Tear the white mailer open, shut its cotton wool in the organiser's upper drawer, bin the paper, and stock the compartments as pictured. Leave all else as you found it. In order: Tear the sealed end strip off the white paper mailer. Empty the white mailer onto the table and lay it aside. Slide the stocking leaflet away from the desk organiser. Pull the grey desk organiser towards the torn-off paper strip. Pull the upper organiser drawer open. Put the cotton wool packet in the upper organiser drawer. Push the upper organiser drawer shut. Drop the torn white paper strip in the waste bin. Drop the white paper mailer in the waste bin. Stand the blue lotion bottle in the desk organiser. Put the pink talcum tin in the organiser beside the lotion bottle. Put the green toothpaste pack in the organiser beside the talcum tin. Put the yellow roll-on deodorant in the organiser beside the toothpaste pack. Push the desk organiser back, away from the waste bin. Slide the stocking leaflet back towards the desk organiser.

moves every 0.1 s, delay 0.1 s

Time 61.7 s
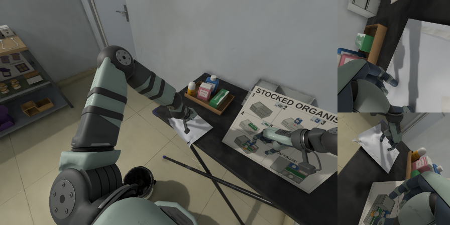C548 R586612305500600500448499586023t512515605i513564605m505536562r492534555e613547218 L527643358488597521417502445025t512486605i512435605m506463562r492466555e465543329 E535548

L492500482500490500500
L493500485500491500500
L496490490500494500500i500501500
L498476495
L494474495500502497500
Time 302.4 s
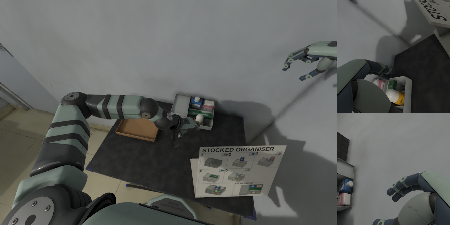C552 R599560336498597525438479576040t512513605i520566606m506565605r492534555e606524235 L525635325514599507409516462081t513511603i520411604m506410605r492466555e427578316 E513551

L500508486491489497500t500493501i500510501m500508500
L500509485490487496500t500491501i500510500m500510500
L499510483489487496500t500489501i500510500m500510500
L499510483488487496500t500489500i500510500m500510500
L499510483489487496500t500489500i500510500m500511500
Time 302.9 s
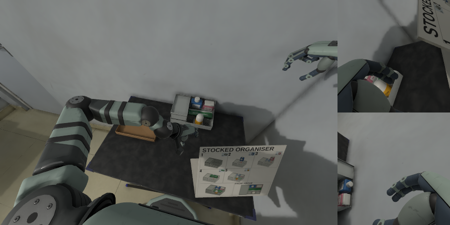C552 R599560336498597525438479576040t512513605i520566606m506565605r492534555e606524235 L526640317521598492421512440062t513499605i520426605m505423605r492466555e428582316 E513551

L499510483489487496500t500490500i500504500m500507500
L499510483489487496500t500496500i500503500m500505500
L499510483489487496500t500497500m500504500
L499510483489487496500t500497499i500504499m500503499e504514498
L499510483489487496500t499500500i500501500m500501500e505515497
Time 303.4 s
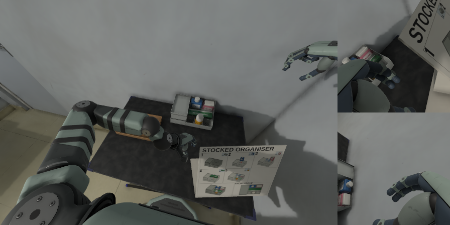C552 R599560336498597525438479576040t512513605i520566606m506565605r492534555e606524235 L526646307531592478439502421042t513488605i520434605m505433605r492466555e429588316 E513551

L499510483489487496500t500498500i500501500m500502500e505514497
L499510483489487496500t499500500i500499500m500500501
L499511483489487497500t500499500
L499511483489487497500m500499500
L499511482489487496500
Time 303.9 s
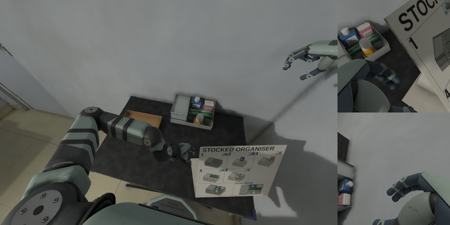C552 R599560336498597525438479576040t512513605i520566606m506565605r492534555e606524236 L526651298544584469460487409040t512487604i520435605m505434606r492466555e432595315 E513551

L499510482489487496500
L499510483489487496500
L499511482489487496500e502519493
L499511482489487496500e501520492
L499510482490487496500e501518492
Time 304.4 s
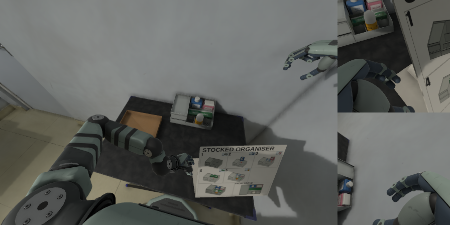C552 R599560337498597525438479576040t512513605i520566606m506565605r492534555e606524236 L527657289558573464482469407040t512487604i520435605m505434605r492466555e434603312 E513551

L499510482490487496500e501518491
L498511482489487497500e499518490
L499509486491489497500e498514491
L499506490494492498500e498511494
L499503494497496499500e498507498
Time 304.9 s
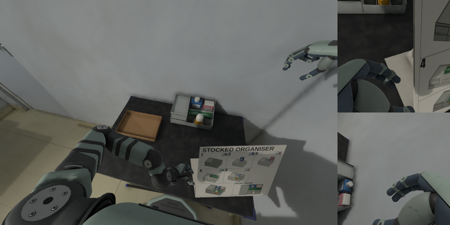C552 R599560337498597525438479576040t512513605i520566606m506565605r492534555e606524236 L527662281570563466501452412040t512487604i520435605m505434605r492466555e434613308 E513551

hold
hold
L506502499t500498500i500501500m500502500
L514504499t500495500i500505500m500505500
L518505500m500505500
